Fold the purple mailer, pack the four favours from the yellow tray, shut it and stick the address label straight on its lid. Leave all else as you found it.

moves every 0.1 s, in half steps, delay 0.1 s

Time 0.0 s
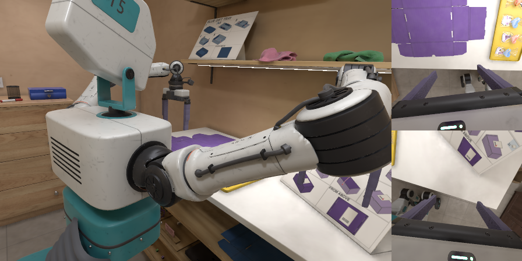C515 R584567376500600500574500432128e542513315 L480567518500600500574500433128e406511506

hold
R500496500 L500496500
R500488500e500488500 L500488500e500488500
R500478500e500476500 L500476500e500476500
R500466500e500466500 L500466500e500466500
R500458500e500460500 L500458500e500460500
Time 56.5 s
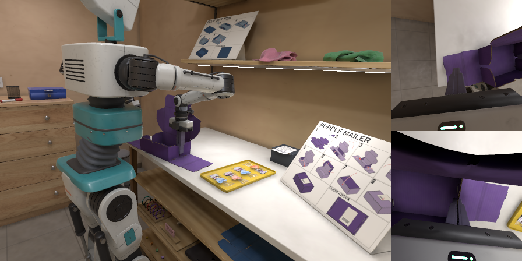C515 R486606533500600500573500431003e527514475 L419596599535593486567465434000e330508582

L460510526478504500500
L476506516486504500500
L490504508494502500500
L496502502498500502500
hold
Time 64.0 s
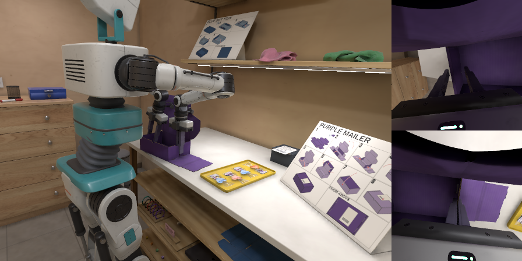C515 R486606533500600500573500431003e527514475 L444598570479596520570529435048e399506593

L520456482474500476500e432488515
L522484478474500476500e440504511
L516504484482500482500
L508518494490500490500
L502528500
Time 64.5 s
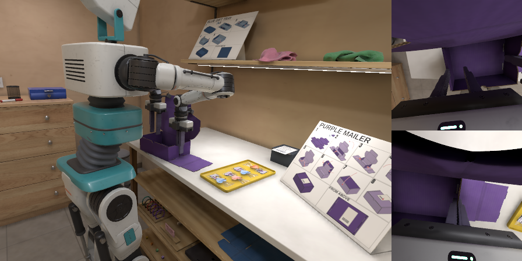C515 R486606533500600500573500431003e527514475 L449590566499600501573502432042e385502596

L500530500498500498500
L500526500
R500506500500500500524 L498520502
L496504504
L492486508498500500490
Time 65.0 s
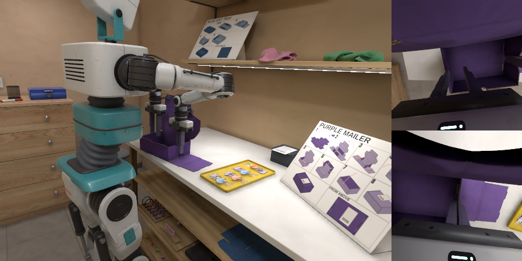C515 R486606533500600500573500431003e527514475 L449592566499600501573501432042e384504596

L478480522
R502496500 L466490530
R502468498 L474520522
R502438496 L490550508
R506418490502498504500 L500562502e512524500
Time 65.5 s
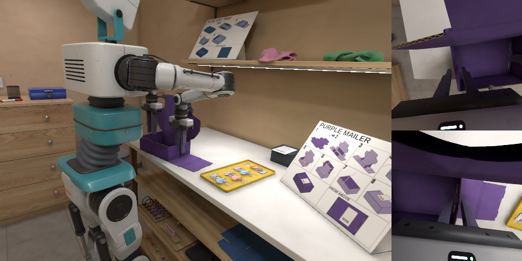C515 R486602533500600500573500431027e527513475 L443593571500600500573500432032e376504596

R516412480504498508491 L502558500e512520500
R534440464512498514500 L500538500e506514500
R553474449520500522483 L500516500500500498468
R563496441524500528500 L502506498
R565502441526500528491e520520338
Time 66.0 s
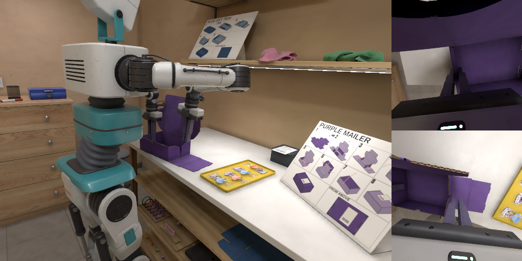C515 R495586524487598512572518433009e536506454 L443604571500600500573500432009e378509596

R565506441524500526500e502518348
R567512439522500524500e488514366
R567530439516500518500e481516394
R565544443510500512500
R553548453
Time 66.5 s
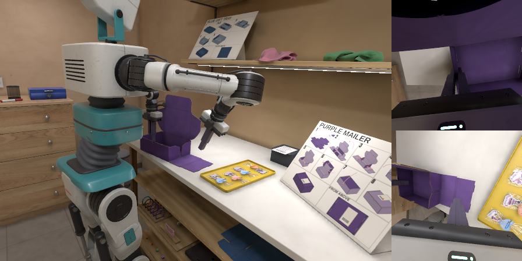C515 R513591507467589531565545439000e537511416 L444604571500600500573500432009e378509596

R538544464
R522528480500500500500
R510514490
hold
hold
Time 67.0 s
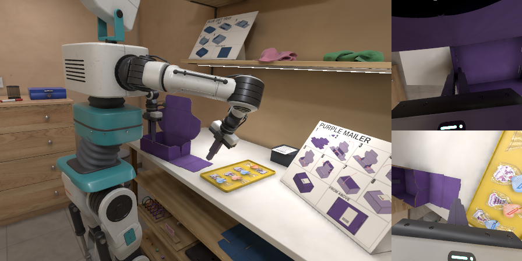C515 R520599500465588532564548440000e534513409 L444604571500600500573500432009e378509596

R500500500
hold
R500504500
R498522500 L498500502496500496500
R496540498 L496500502492498492500
R494548500 L496500502490498490500
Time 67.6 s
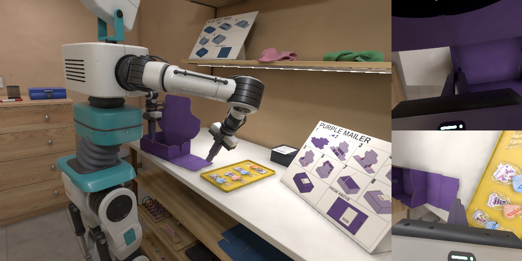C515 R520602500465588532565547440000e534514409 L443604571502600498573497432009e377509596

R492544506 L498502502490500490500
R480528520
R470510532
R468486530
R478468520500500498525e506482510
